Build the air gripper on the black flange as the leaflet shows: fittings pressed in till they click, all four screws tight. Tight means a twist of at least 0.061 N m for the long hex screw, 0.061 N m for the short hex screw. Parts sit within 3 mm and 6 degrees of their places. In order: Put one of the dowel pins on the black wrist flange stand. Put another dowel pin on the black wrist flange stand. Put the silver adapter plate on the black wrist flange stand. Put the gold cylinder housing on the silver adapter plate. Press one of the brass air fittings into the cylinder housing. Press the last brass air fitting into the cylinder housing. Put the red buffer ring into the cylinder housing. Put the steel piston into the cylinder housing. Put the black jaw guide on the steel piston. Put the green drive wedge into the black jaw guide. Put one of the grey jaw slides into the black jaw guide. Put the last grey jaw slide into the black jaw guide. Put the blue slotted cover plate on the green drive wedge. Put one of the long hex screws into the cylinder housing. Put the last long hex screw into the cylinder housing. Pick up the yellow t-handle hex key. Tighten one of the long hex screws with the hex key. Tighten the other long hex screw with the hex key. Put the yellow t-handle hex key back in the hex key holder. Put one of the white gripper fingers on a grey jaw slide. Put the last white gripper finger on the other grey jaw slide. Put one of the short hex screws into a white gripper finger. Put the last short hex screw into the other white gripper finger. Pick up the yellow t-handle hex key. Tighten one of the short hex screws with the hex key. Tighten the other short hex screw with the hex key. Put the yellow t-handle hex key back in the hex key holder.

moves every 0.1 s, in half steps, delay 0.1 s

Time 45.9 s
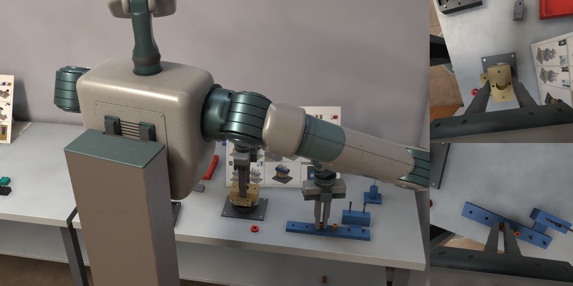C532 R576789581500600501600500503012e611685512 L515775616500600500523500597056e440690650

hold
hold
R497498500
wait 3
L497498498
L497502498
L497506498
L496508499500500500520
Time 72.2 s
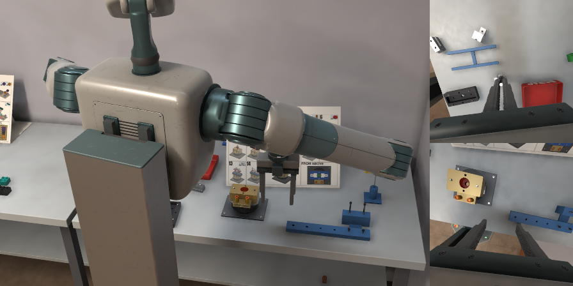C532 R542766585500600500599500484080e607691529 L449772650500600500523500597009e372676658

L633464432
L633462429
L633462429
L633462429
L633462429e649504498
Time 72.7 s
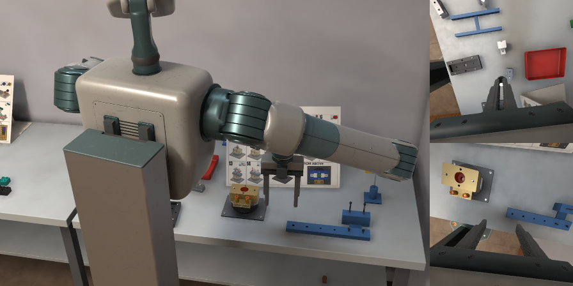C532 R543766583500600500599500484080e607691529 L475766636499600500523500597009e400679661

L633462429e650500491
L633462429e650496484
L630466429
L626484431
L614504437
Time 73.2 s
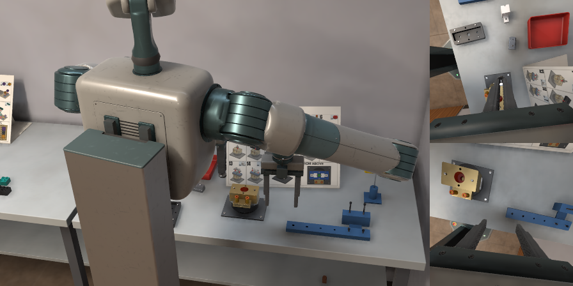C532 R543766583500600500599500484080e607691529 L502759622499600500523500597009e429679658

L583528453
L548540472
L517536488
R496498499
hold
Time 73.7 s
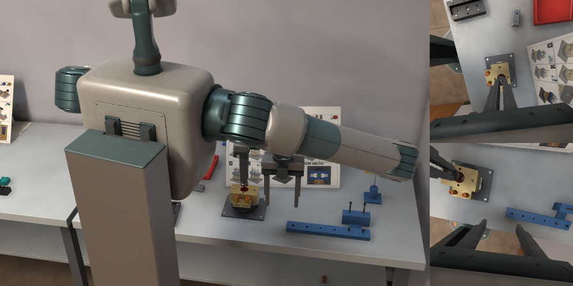C532 R543766583500600500599500484080e607691529 L515764615499600500523500597009e440684652

L498500499501500498500
hold
hold
hold
hold
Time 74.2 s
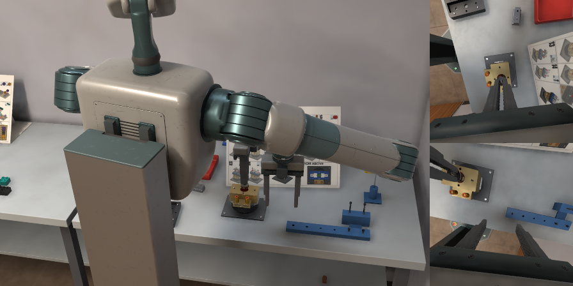C532 R543766583500600500599500484080e607691529 L516765615500600500523500597008e440684652

R494498501 L494498501
L493498502
R494498501
hold
hold
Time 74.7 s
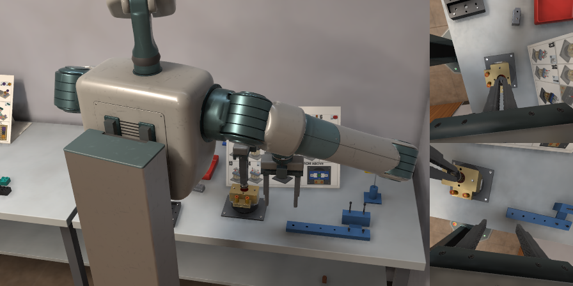C532 R543766583500600500599500484080e607691529 L515765616500600500523500597008e440684652

hold
L497508498
L497516498
L497522498
L498520499
hold
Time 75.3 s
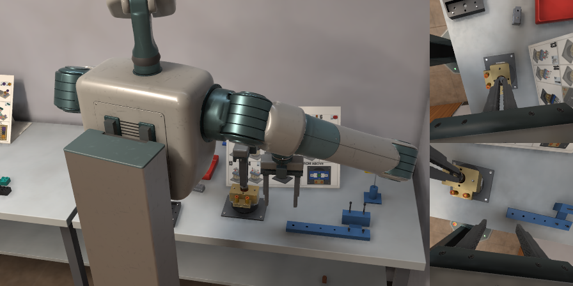C532 R543766583500600500599500484080e607691529 L515768615500600500523500597008e440686652

hold
hold
hold
L497508498
L497516498
L497518498
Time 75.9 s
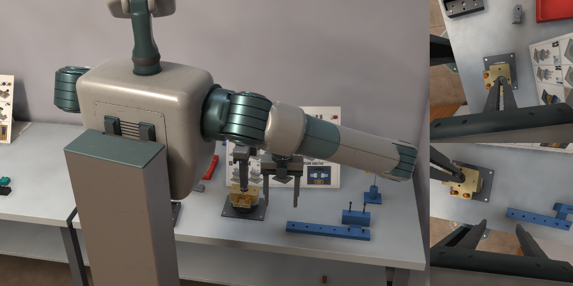C532 R543766583500600500599500484080e607691529 L515770615500600500523500597008e440687651

L498514499
hold
hold
hold
hold
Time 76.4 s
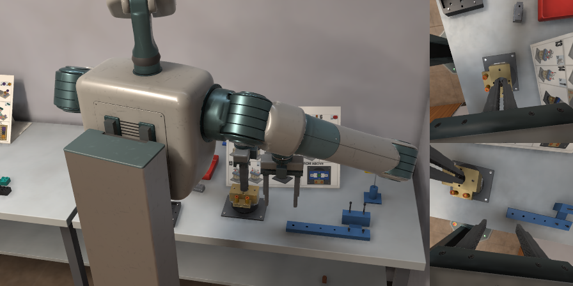C532 R543766583500600500599500484080e607691529 L515772615500600500523500597008e440688651

hold
L496498499500500500516
hold
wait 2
L498488499
L498472499
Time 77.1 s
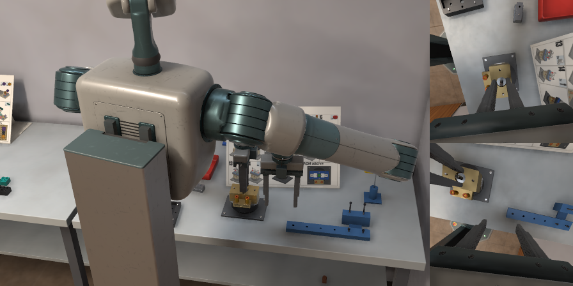C532 R543766583500600500599500484080e607691529 L515772615500600500523500597024e440688651

L481460511500508500500
L449460529500524500500e457460532
R487498500 L415474550500538500500e420456544
R472502506 L388494564500548500500
R444506512 L375508577500552500518
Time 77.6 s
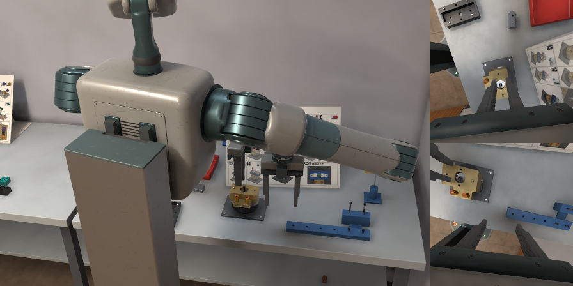C532 R542766583500600500599500484080e607691530 L508766620500600501535499594024e430682657

R414514521 L373518583499554502500
R388520529 L380520594499554502500
R372524534 L388522603499554502500
R364524533e409568606 L401522613500554500500
R363524535e401564606 L412524621500554500500
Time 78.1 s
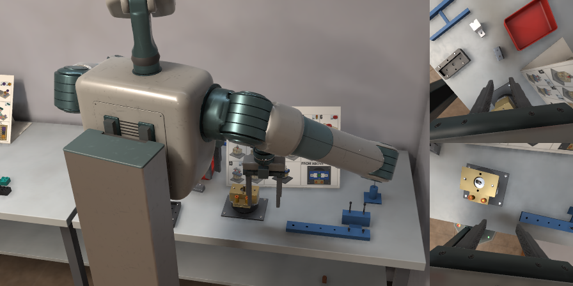C532 R524770588500600500599500484080e594703546 L484770638500600500567500575042e405676662

R362522533e395560601 L423522630500554500500
R362524536e388558593 L433522636500554500500
R360524535e385552585 L438522640500554500500
R362524533 L443520641501554498500
R363524535 L444520642503554500500
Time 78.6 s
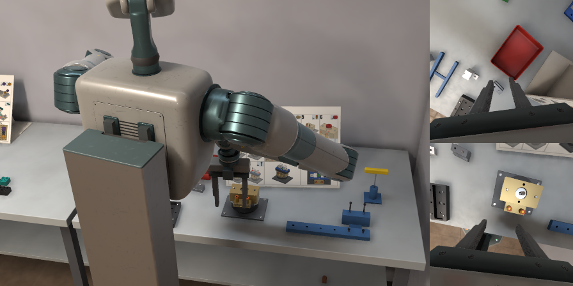C532 R497775596500600499599500484080e572715565 L470775665500600499589501546042e393671663

R363524535 L445520640503554500500
R363524535 L445520640503556500500e500500500
R363522535 L445520640503556500500e510506500
R366522534 L445520640503556500500e518512499
R367522533 L447520639503554500500
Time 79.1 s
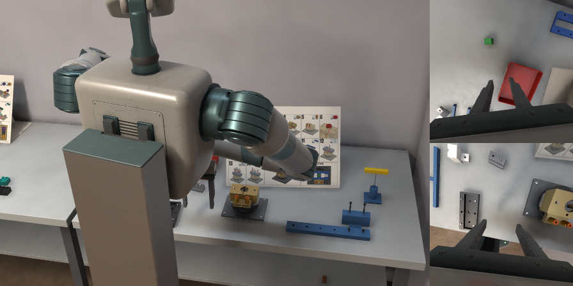C532 R470780603500600499599499484080e547721577 L459780693500600499600500510042e391671663

R382520527 L453518624503548500500
R406516522 L462512600503538500500
R438510514 L475508567502528501500
R467504507
hold
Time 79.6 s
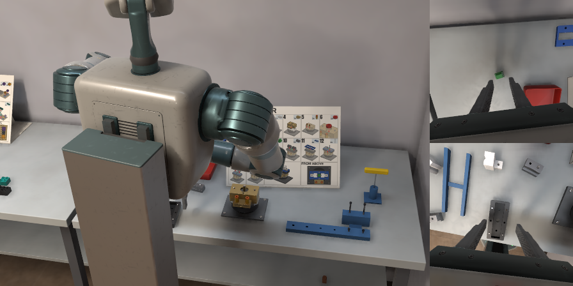C532 R450784609501600499599499484080e530723582 L451783714500600499598500482042e397675662

hold
hold
R500498497 L500496497501500498500
hold
hold
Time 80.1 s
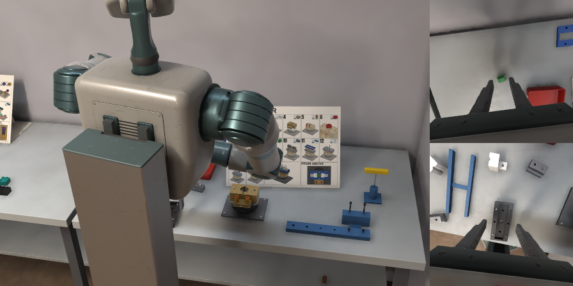C532 R449784609500600500599500484080e529723582 L451783715500600500598500480042e397676662

hold
hold
hold
R505498497 L504496495
hold
L505496497
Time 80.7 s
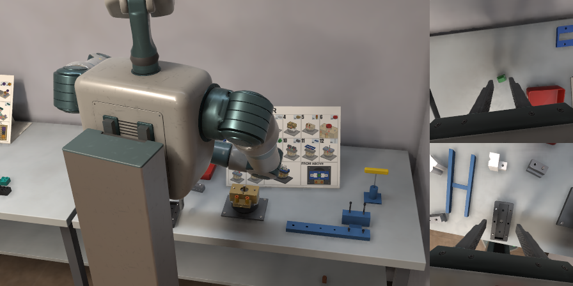C532 R449784609500600500599500484080e530723582 L451783715500600500598500480042e397676662

hold
R502498497
L501498496
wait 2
R500504497
R500512497
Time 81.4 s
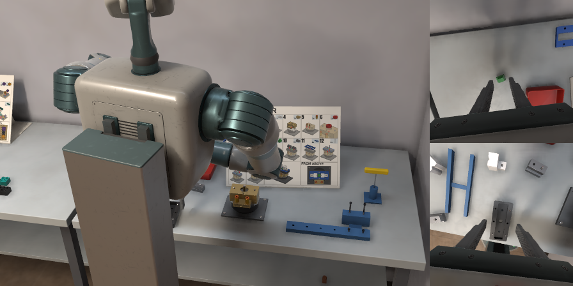C532 R450784609500600500599500484080e530723582 L451783715500600500598500480042e397676662

R498528499
R498542499
R500548497
R500542497
R501528498
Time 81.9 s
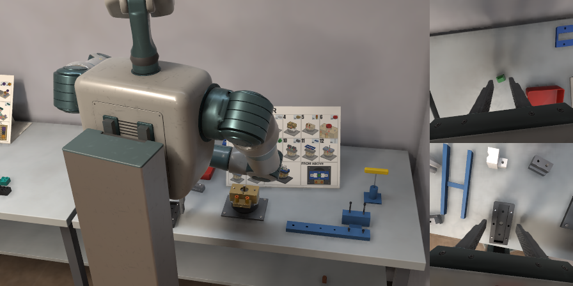C532 R449791609500600499599500484080e529725580 L451783715500600500598500480042e397676662

R501514498
hold
R500500497502500501460
R500500497502500501460
R500498497500500500460
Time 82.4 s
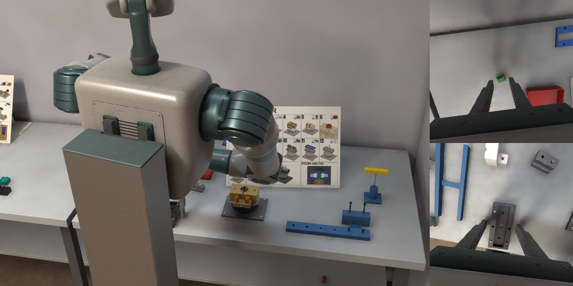C532 R449793609500600500599500484057e529725579 L451783715500600500598500480042e397676662

R501500496500500500490
R501500496500500500490
R500500497500500500490
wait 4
R501494498
R502484497500496500500
R502452497500482500500
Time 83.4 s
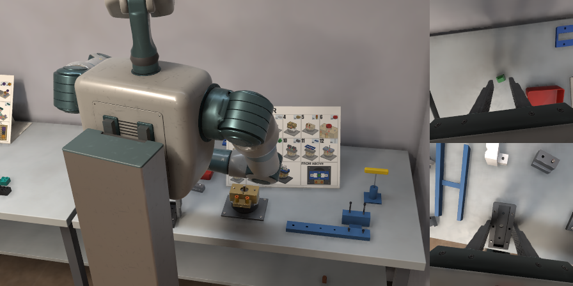C532 R449793609500600500599500485056e529725579 L451783715500600500598500480042e397676662

R506416499502462501500 L498496496
R520384500500444500500
R539368503500432500500
R570376505498426499500
R601396508498422499500
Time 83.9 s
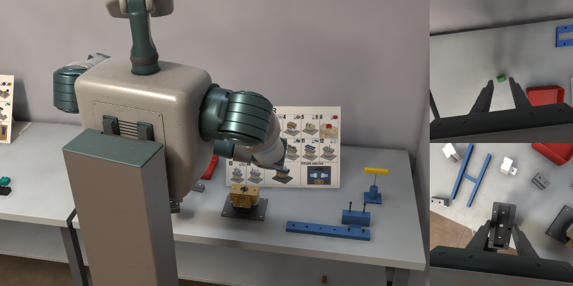C532 R454773609500600501598500520056e536714588 L451783715500600500598500480042e397676662

R628426509498422499500
R645452510500420500500
R654472512500422500500
R655484513500422500500
R655488513498422499500
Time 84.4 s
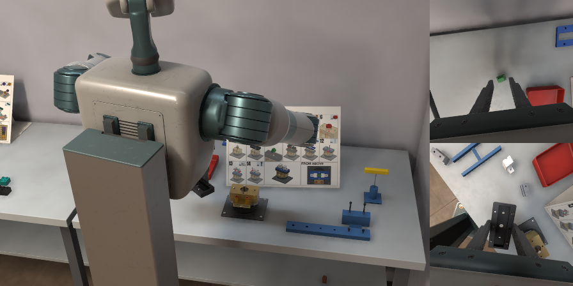C532 R481764612500600501574500568056e563698588 L451783715500600500598500480042e396675662

R655490513498422499500
R655490513500422500500
R648494512500426500500
R618506509500442500500
R580518505501462498500
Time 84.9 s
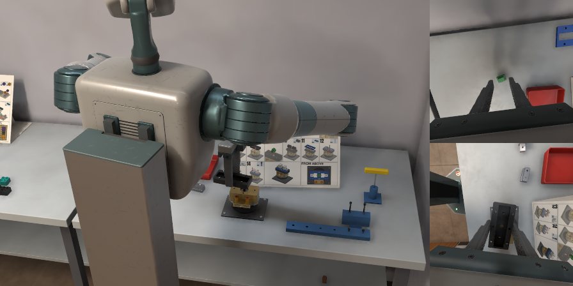C532 R510763615500600500531500595056e586684577 L451783715500600500598500480042e396675662

R543518501501480498500
L500498497
R506504499
hold
hold
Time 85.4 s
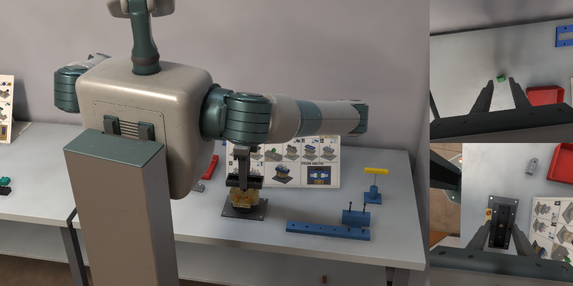C532 R515766615500600500523500597056e588684574 L451783715500600500598500480042e396676662

hold
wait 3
R497496498
hold
hold
hold
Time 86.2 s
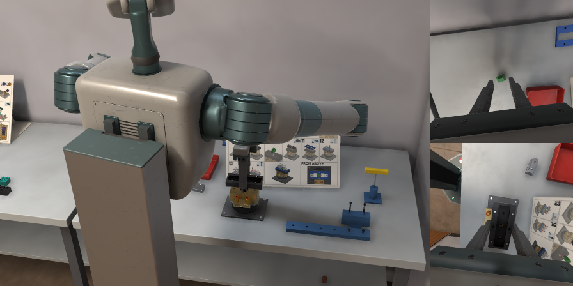C532 R515766615500600500523500597056e588684574 L451783715500600500598500480042e396676662

hold
R498506499500502500500
R497512498
R498518496500504500500
R498516496500502500500
hold
R500504497
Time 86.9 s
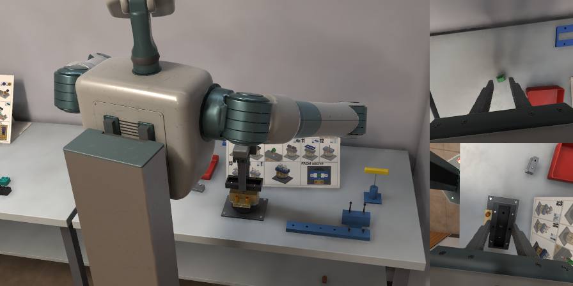C532 R515769615500600500524500597056e587686574 L451783715500600500598500480042e396676662

hold
hold
hold
R500504497
R500510497
R500512497
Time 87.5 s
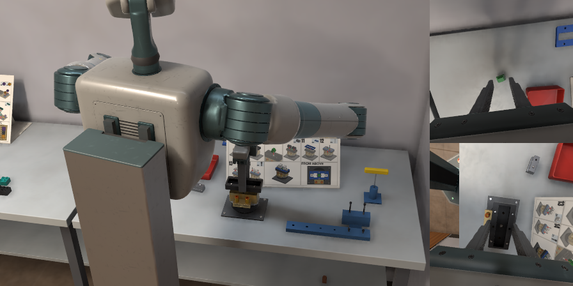C532 R515770615500600500524500597056e587686574 L451783715500600500598500480042e396676662

R500510497
R501506498
R500506497
hold
hold
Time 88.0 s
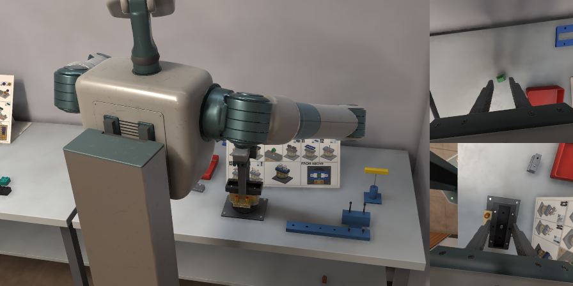C532 R515772615500600500524500597056e587688573 L451783715500600500598500480042e396676662

hold
hold
L500500497500476500500
L500506497500456500500
L500518497500456500500
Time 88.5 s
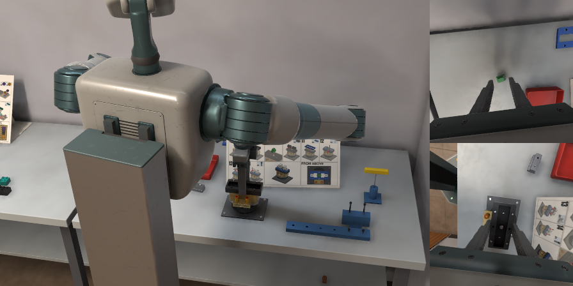C532 R515772615500600500524500597056e587688573 L451784715500600500599500489042e397676662

L500528497500470500500
L500534497e531524494
L500532497502494501460
L500522497502498501460
L498510496502498501472
